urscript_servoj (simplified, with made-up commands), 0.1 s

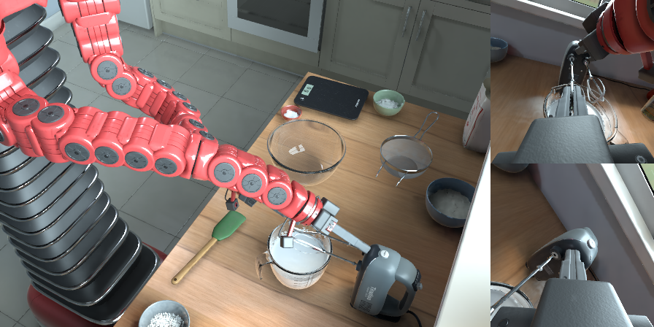R joints 5 30 -13 -4 -27 -6 -14, 915 16 184, 83 16 -53, 50 -62 61, 0. L joints -40 4 26 24 -2 -17 74, 754 33 166, 97 -6 -25, 3 -94 34, 3. Torso joints 745. Camera 993 -648 1093, -33 61 -72, 88 48 0
right: servoj([0.0938, 0.5271, -0.2326, -0.0674, -0.4716, -0.1116, -0.2447])
right: rq_move(255)
left: servoj([-0.6998, 0.0777, 0.4501, 0.4214, -0.0355, -0.3021, 1.2980])
left: rq_move(246)
set_torso([0.745])

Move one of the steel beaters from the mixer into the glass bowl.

right: servoj([0.1408, 0.5250, -0.2635, -0.0622, -0.4760, -0.1182, -0.2375])
left: servoj([-0.6828, 0.0694, 0.4508, 0.4370, -0.0396, -0.3130, 1.3098])
left: rq_move(255)
set_torso([0.744])
